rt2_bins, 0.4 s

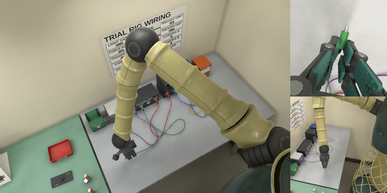R 600 -209 76, -5 -6 -100, 75 -66 0, 11. Base. Camera 300 115 1264, 25 -49 -83, -93 -35 -7

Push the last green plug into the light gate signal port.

0 157 122 134 128 126 67 255 128 128 128
